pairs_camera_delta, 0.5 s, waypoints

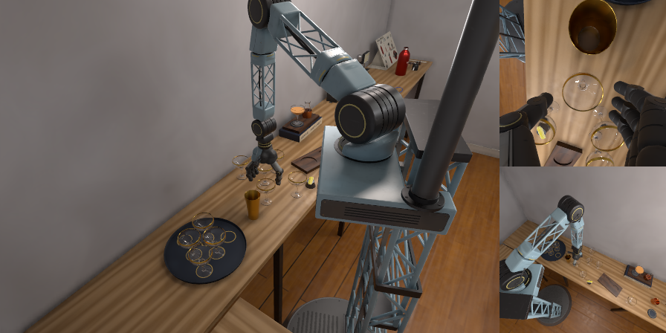R 75 52 1501, 5 81 58, -87 -24 42, 108, tips 0 -67 176, 30 64 178, 0 64 178, -30 64 178. Camera 1072, -5 -81 -58

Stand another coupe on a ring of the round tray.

position x=+3 y=+30 z=+28 rotation rx=+0.0 ry=+0.0 rz=-0.1 grip=-7 thumb thumb_x=+0 thumb_y=+5 thumb_z=+0 index index_x=+0 index_y=-5 index_z=+0 middle middle_x=+0 middle_y=-4 middle_z=+0 ring ring_x=+0 ring_y=-5 ring_z=+0
